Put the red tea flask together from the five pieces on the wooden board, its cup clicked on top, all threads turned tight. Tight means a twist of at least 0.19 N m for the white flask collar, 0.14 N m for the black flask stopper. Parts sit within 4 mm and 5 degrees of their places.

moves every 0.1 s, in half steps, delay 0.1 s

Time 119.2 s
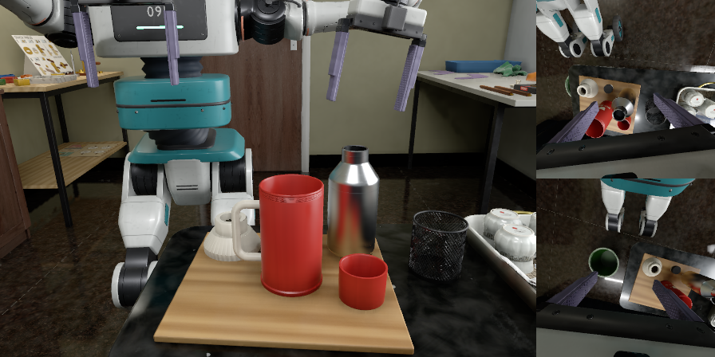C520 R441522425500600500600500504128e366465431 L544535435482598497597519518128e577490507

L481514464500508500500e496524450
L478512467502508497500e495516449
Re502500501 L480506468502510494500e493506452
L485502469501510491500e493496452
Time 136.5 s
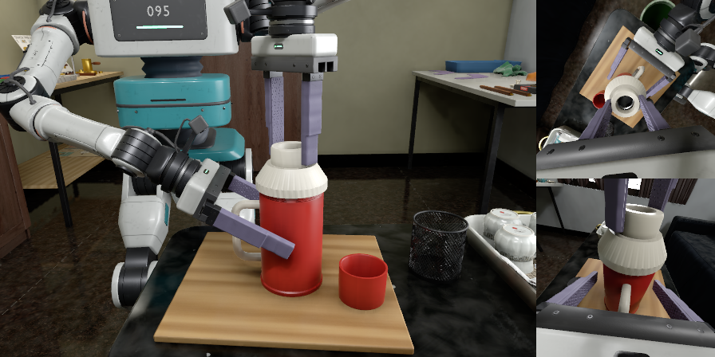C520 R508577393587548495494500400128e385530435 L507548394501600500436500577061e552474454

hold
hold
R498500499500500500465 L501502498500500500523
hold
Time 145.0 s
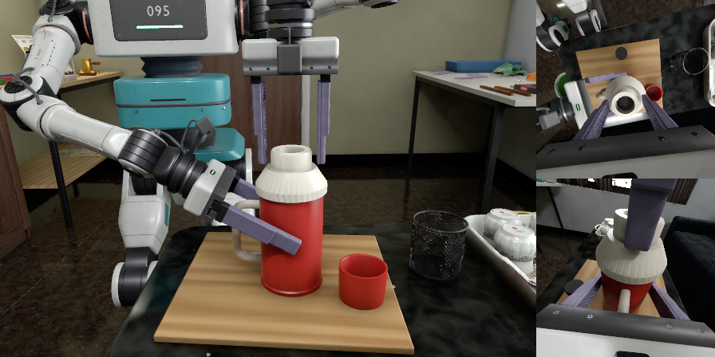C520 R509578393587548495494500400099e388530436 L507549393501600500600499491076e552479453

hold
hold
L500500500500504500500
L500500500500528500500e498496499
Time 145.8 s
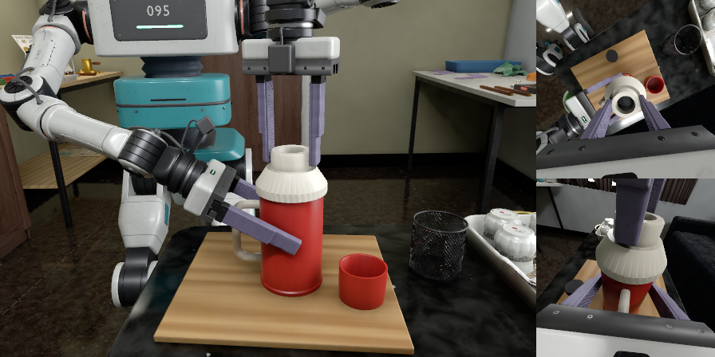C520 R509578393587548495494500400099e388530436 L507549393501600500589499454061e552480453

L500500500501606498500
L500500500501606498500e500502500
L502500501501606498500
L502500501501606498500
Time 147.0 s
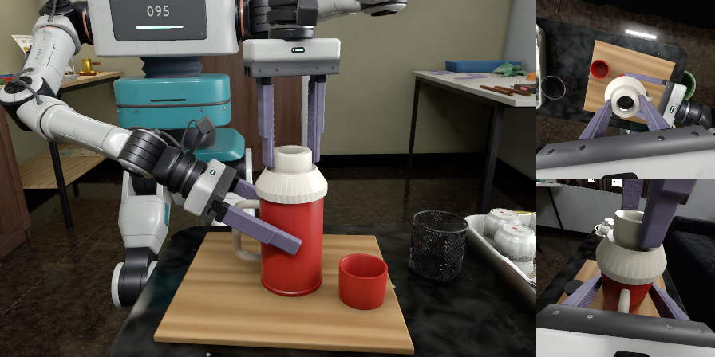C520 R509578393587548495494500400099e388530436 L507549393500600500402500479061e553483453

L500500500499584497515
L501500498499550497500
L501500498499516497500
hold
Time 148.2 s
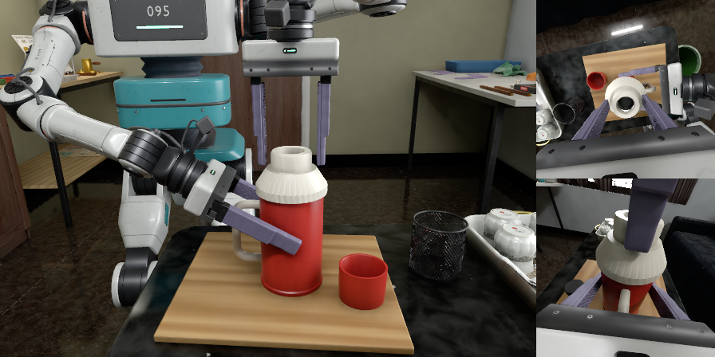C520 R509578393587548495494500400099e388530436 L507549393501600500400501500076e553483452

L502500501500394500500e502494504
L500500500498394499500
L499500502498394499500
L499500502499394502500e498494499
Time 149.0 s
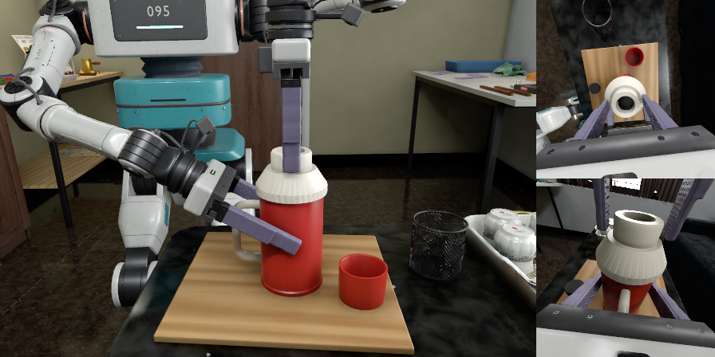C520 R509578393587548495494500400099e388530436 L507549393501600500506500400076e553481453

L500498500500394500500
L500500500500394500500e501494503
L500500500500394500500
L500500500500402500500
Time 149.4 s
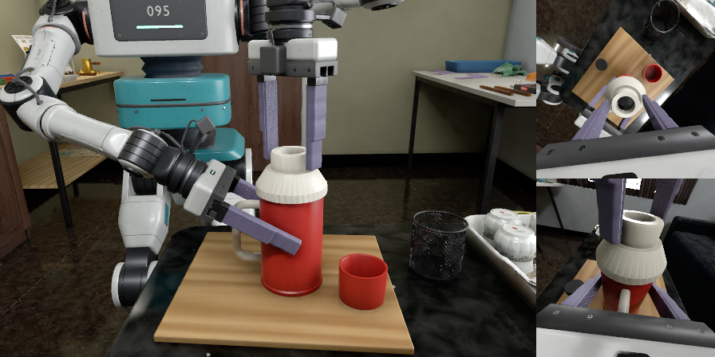C520 R509578393587548495494500400099e388530436 L507549393501600500577499436076e552480453

L500500500499418502500e498494499
L500500500499452502500
L500500500500484500500
hold
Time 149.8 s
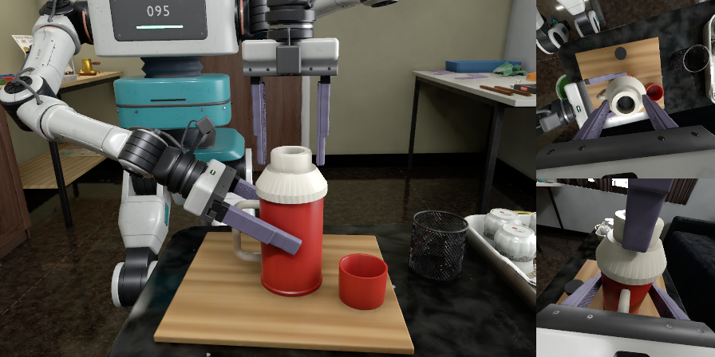C520 R509578393587548495494500400099e388530436 L507549393500600500599500490076e552479453

L500500500500500500476
hold
hold
hold
hold
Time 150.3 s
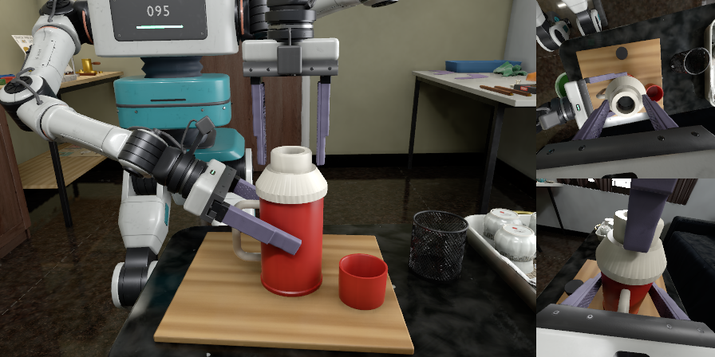C520 R509578393587548495494500400099e388530436 L507549393500600500600500491069e552479453

hold
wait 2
L500500500500526500500
L500500500500554500500
L500500500500576500500
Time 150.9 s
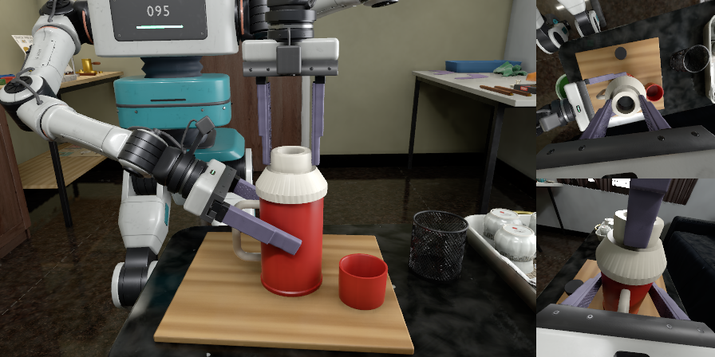C520 R509578393587548495494500400099e388530436 L507549393500600500599500483060e552479453

L500500500500592500500e500500500
L500500500501600498500
L500500500501600498500
L502500501500600500500
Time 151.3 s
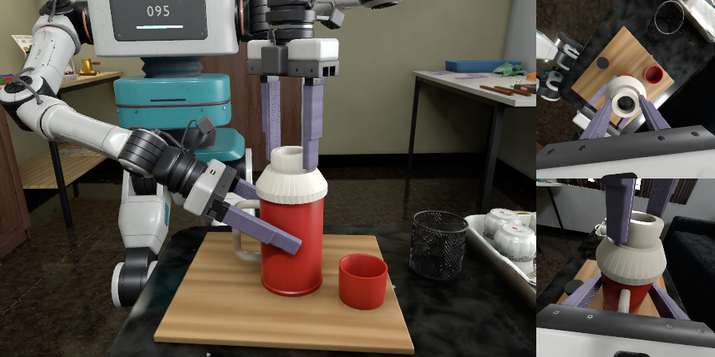C520 R509578393587548495494500400099e388530436 L507549393500600500567500425060e552480453

L502500501500600500500e502502501
L501500498500600500500
L501500498501600498500
L500500500500600500500e500502500
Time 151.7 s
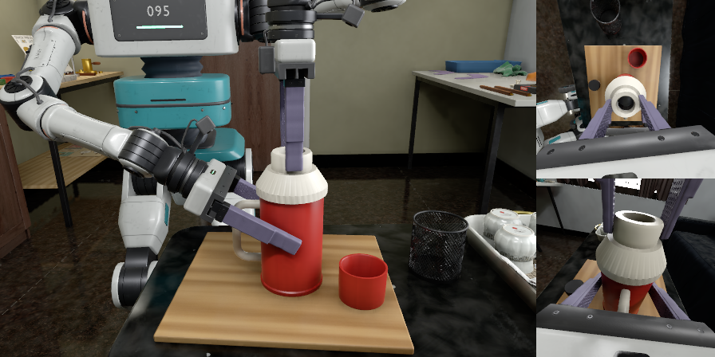C520 R509578393587548495494500400099e388530436 L507549393500600500496500400060e553481453

L500500500500600500500
L500500500500600500500
L500500500500600500500e502502501
L500500500500600500500
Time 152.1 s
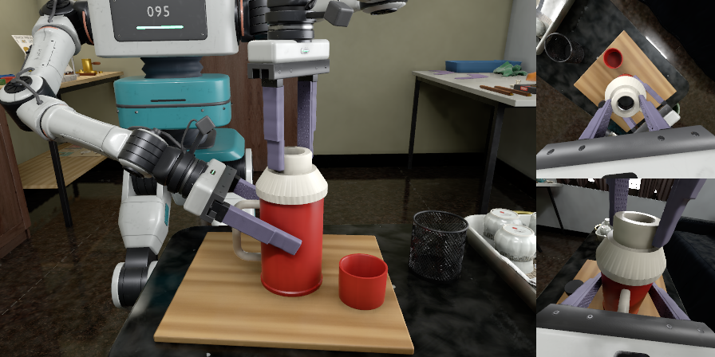C520 R509578393587548495494500400099e388530436 L507549393500600500428500431060e553483453

L501500498501600498500
L501500498501600498500e500504500
L500500500500596500500
L500500500498572499500
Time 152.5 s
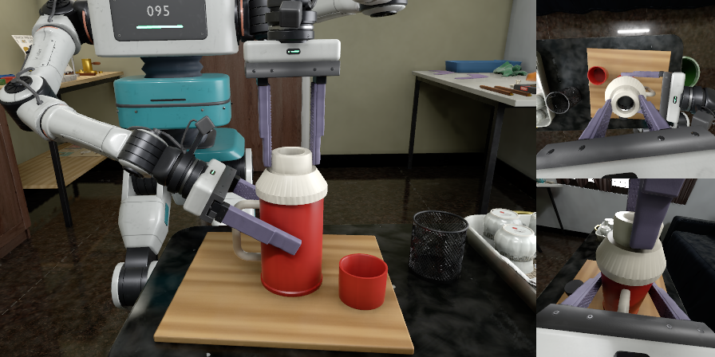C520 R509578393587548495494501400099e388530436 L507549393500600500400500500060e553483452

L500500500501544498500
L500500500501522498500
hold
hold
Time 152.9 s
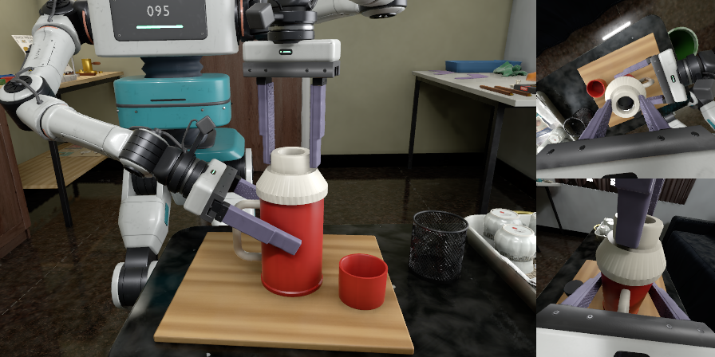C520 R509578393587548494493500400099e388530436 L507549393501600500407500536060e553484452

L500500500500504500524
hold
hold
hold
hold
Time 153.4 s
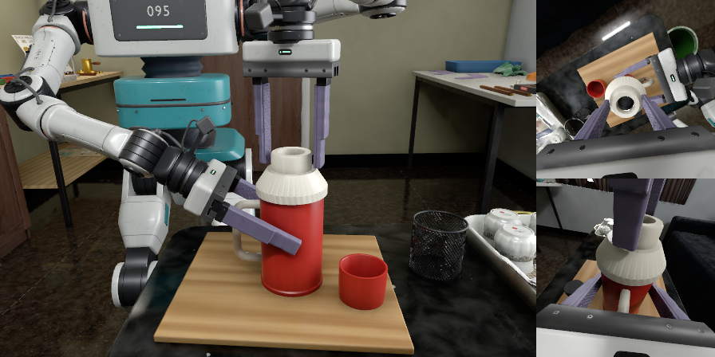C520 R509578393587548495494500400099e388530436 L507549393501600500407500537083e553484452

hold
L500494500500494500500
L500468500498470499500e497478501
L499438502498442499500e496468502
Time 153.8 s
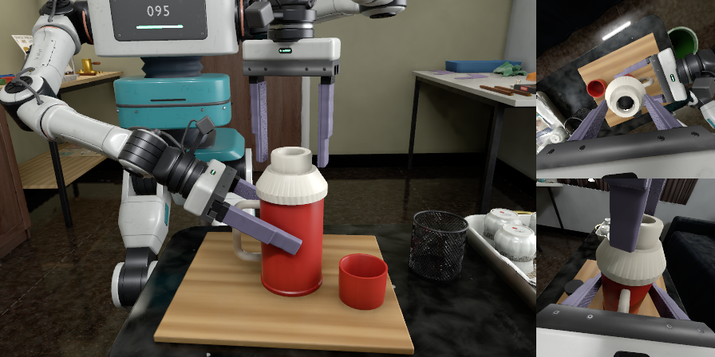C520 R509578393587548495494500400099e388530436 L507548393501600500406501533084e553484452

L501416510500422500500e501462510
L502410523500412500497e503460514
L505428544500412500500e518466528
L508458565500414500500e530480538
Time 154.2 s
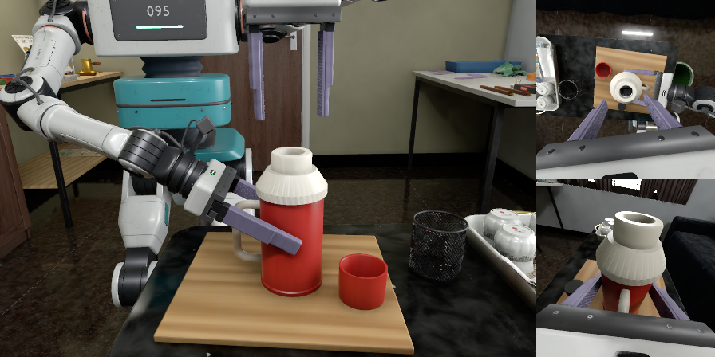C520 R509578393587548495494500400099e388530436 L507530397501600499404501473082e553476454

L512504574502412501496e541500548
L511544576502408501493e544518550
L509572568502406501500e540528545
L508586555502404501496e533528538
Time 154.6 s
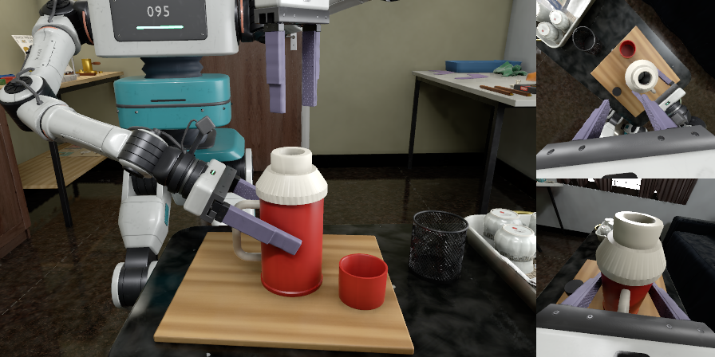C520 R509578393587548495494500400099e388530436 L509534413501600499442500418074e561475464

L506594542502404501500
L504598534500404500497
L504600527500404500500
L503600521500404500500
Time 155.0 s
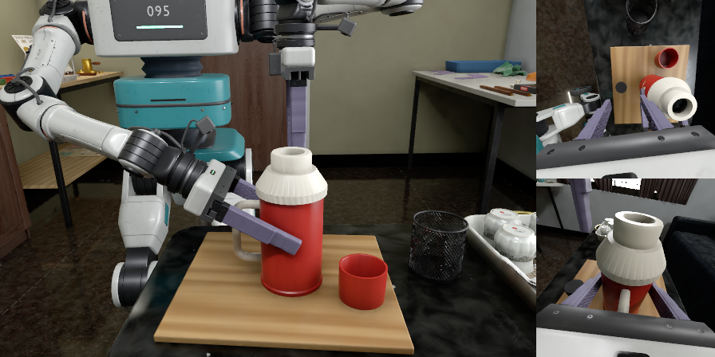C520 R509578393587548495494500400099e388530436 L511555422501600499512499401067e567482471

L504600517500404500500e503528499
L502598511499406502500
L501590506499416502500
L502578504500432500500
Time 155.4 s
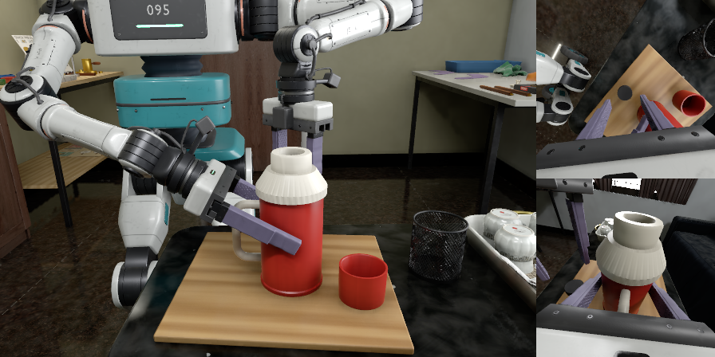C520 R509578393587548495494500400099e388530436 L511577425501600500575499433067e567489471

L501556503500458500500
L499534502500482500500
L500514500
hold
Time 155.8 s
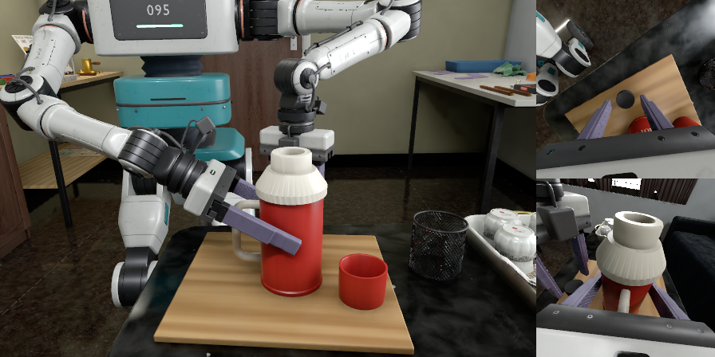C520 R509578393587548495494500400099e388530436 L511588426501600500590499456067e566495469

hold
hold
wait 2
L500512500
L501524498
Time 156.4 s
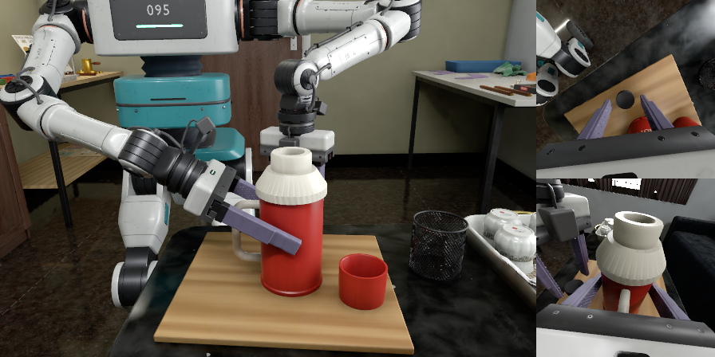C520 R509578393587548495494500400099e388530436 L511588425501600500590499456067e566495469

L501526498
L500522500
L500514500
hold
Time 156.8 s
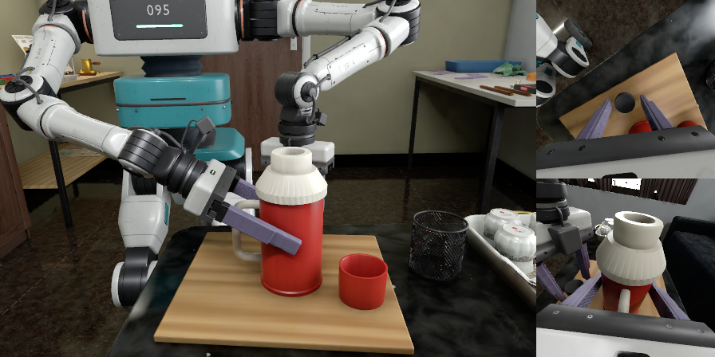C520 R509578393587548495494500400099e388530436 L512593425501600500590499456067e566497468

hold
L499500502499500502469
hold
L500500500
hold
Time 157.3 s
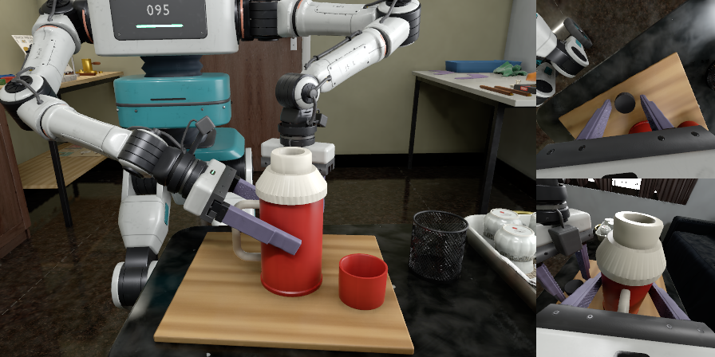C520 R509578393587548495494500400099e388530436 L511594425500600500590500456067e566497468

hold
hold
hold
hold
L500470500500480500490e502482501
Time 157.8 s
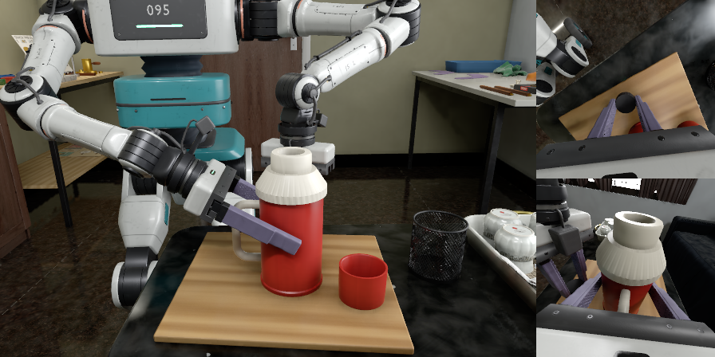C520 R509578393587548495494500400099e388530436 L511594425500600500590500456043e566497468

L498436499500458500500
L499418497500436500500
L499414494500418500500
L499412490501410498500
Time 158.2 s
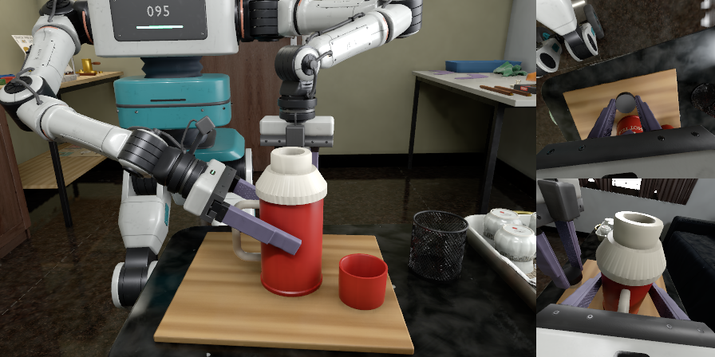C520 R509578393587548495494500400099e388530436 L511580425500600499600500492043e567493470

L497412486502410501500e497470498
L496414481500410500500e496464495
L495414478500408500500
L496416473500408500500
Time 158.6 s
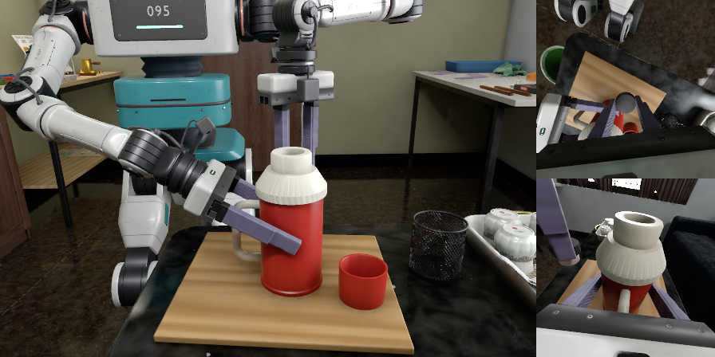C520 R509578393587548495494500400099e388530436 L511560421501600499581500558043e567486471

L496418466500408500500
L493422460500408500500
L493426452500408500500e473462471
L492434442500408500500e467460467
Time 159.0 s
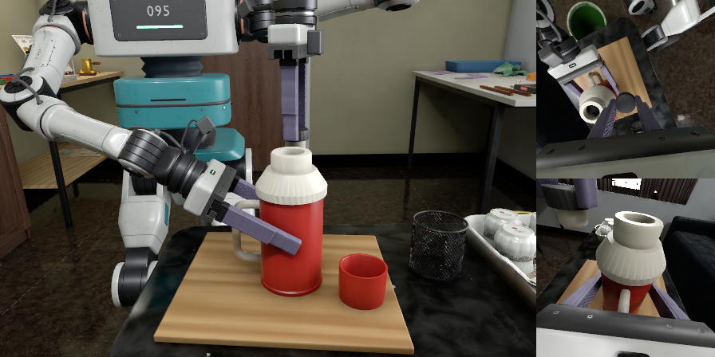C520 R509578393587548495494500400099e388530436 L509542413501600500524500597043e564480466

L490444434497410501500e462466463
L491466430498412499500e458478459
L491488430498420499500e458486459
L492514450498442499500e472498473
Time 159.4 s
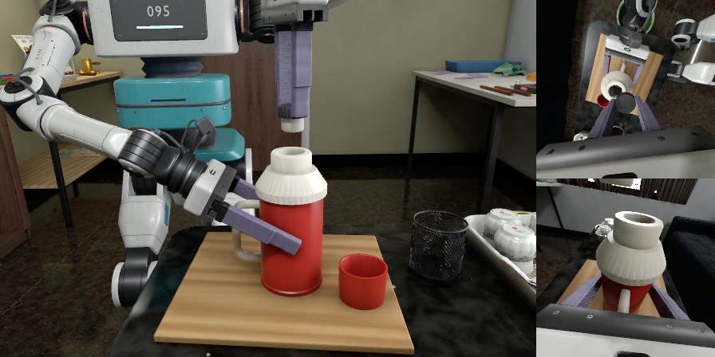C520 R509578393587548495494500400099e388530436 L508531399501600501457499590043e555472458

L497530472497466501500
L500524488497486501500
hold
hold
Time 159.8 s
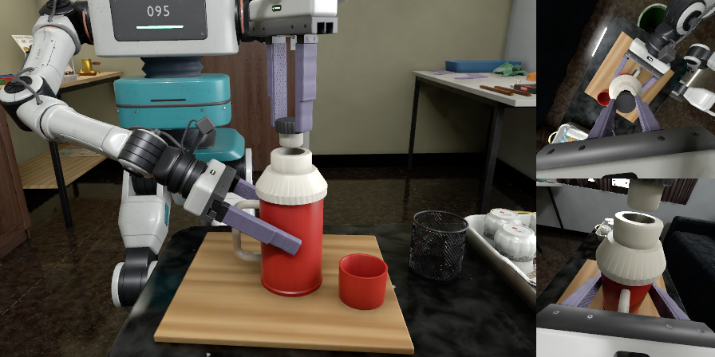C520 R509578393587548495494500400099e388530436 L507536393500600500438500578043e551473453

L500500500500500500500
L500502500
L500514500
L500524500
L500524500
